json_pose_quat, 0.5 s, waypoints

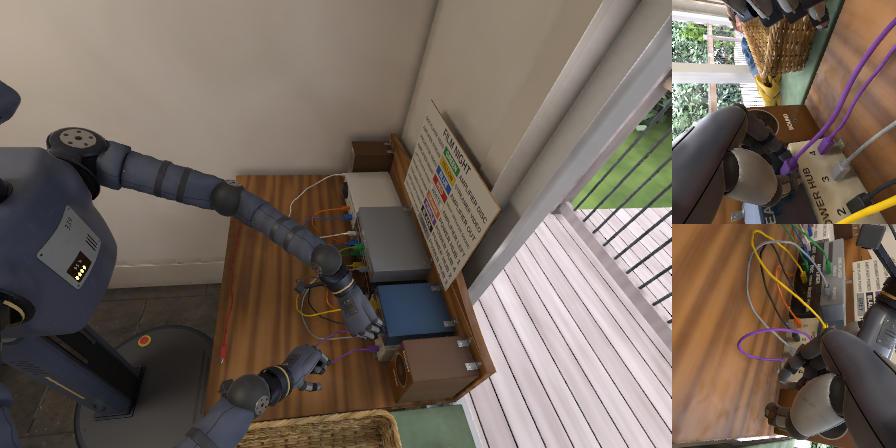R 591 -197 80, 59 -16 -79, 32 95 5, 14, tips 15 26 124, 15 68 125, 6 43 74, -10 40 66, -21 40 59. L 730 -107 104, 66 1 -75, 0 100 1, 4, tips 16 -33 125, 15 -61 127, 6 -44 73, -10 -41 64, -21 -39 58. Base. Camera 531 -439 870, 14 66 -74, 99 -12 9
{"right": {"position": [0.591, -0.197, 0.080], "rotation": [0.323, 0.161, 0.932, -0.029], "gripper": 0.014, "thumb": [0.015, 0.026, 0.124], "index": [0.015, 0.068, 0.125], "middle": [0.006, 0.043, 0.074], "ring": [-0.010, 0.040, 0.066], "little": [-0.021, 0.040, 0.059]}, "left": {"position": [0.730, -0.107, 0.104], "rotation": [0.354, 0.003, 0.935, 0.004], "gripper": 0.004, "thumb": [0.016, -0.033, 0.125], "index": [0.015, -0.061, 0.127], "middle": [0.006, -0.044, 0.073], "ring": [-0.010, -0.041, 0.064], "little": [-0.021, -0.039, 0.058]}, "base": [0.000, 0.000, 0.000]}

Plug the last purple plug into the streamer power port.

{"right": {"position": [0.592, -0.197, 0.080], "rotation": [0.323, 0.160, 0.932, -0.029], "gripper": 0.015}, "left": {"position": [0.704, -0.110, 0.102], "rotation": [0.353, 0.003, 0.935, 0.004], "gripper": 0.011, "thumb": [0.015, -0.029, 0.124], "index": [0.015, -0.065, 0.126], "middle": [0.006, -0.044, 0.074], "ring": [-0.010, -0.041, 0.065], "little": [-0.021, -0.039, 0.059]}}
